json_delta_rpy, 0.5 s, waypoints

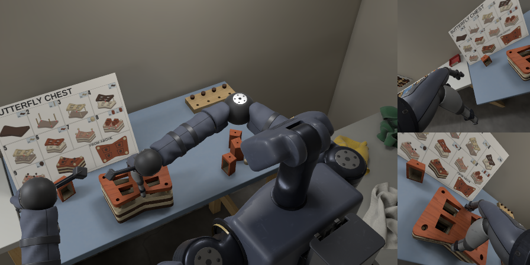R 489 161 101, 1 -1 -100, 97 -23 1, 91, tips 15 -4 124, 24 101 125, 6 102 125, -10 43 55, -22 42 50. L 421 450 252, 1 0 -100, -100 -10 -1, 96, tips 15 13 123, 24 -105 124, 6 -106 126, -10 -40 66, -21 -39 59. Base. Camera -297 500 1147, 57 -42 -71, -58 -81 1

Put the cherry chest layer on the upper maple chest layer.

{"right": {"position": {"x": 0.3, "y": -0.5, "z": -2.0}, "rotation": {"roll": 0.1, "pitch": 0.0, "yaw": 0.4}, "grip": 0.79, "thumb": {"thumb_x": 0.9, "thumb_y": 30.7, "thumb_z": 0.1}, "index": {"index_x": -0.1, "index_y": -18.4, "index_z": 2.6}, "middle": {"middle_x": 0.0, "middle_y": -14.6, "middle_z": 0.7}, "ring": {"ring_x": -0.1, "ring_y": 0.2, "ring_z": -0.3}, "little": {"little_x": 0.8, "little_y": -1.3, "little_z": 1.4}}, "left": {"position": {"x": 0.2, "y": 0.5, "z": 0.4}, "rotation": {"roll": 0.3, "pitch": 0.2, "yaw": -0.2}, "thumb": {"thumb_x": 0.1, "thumb_y": -0.4, "thumb_z": -0.3}, "index": {"index_x": 0.1, "index_y": 0.4, "index_z": 0.6}, "middle": {"middle_x": 0.0, "middle_y": -0.2, "middle_z": 0.0}, "ring": {"ring_x": -0.1, "ring_y": -0.2, "ring_z": -0.5}, "little": {"little_x": 0.2, "little_y": 0.0, "little_z": 0.1}}}
